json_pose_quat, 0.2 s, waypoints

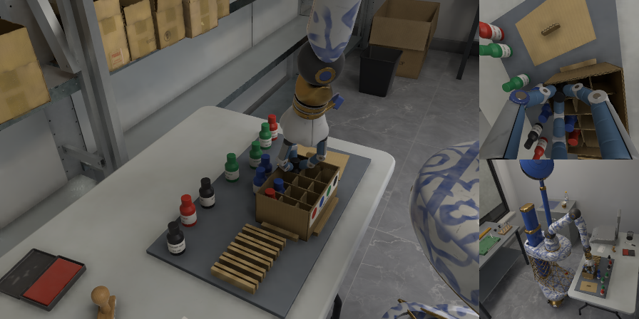R 479 9 648, 24 -14 -96, -78 56 -27, 15, tips 0 -14 146, 13 8 146, -14 8 146. Base. Camera 90 579 1147, 56 -59 -59, -73 -68 -3
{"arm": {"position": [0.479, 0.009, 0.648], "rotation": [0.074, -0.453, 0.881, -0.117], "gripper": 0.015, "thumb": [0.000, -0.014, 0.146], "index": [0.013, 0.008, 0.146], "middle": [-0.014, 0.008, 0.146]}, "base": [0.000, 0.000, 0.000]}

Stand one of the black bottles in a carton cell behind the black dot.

{"arm": {"position": [0.479, 0.010, 0.642], "rotation": [0.075, -0.452, 0.880, -0.120], "gripper": 0.000, "thumb": [0.000, -0.010, 0.144], "index": [0.006, 0.004, 0.143], "middle": [-0.007, 0.004, 0.143]}, "base": [0.001, 0.000, 0.000]}
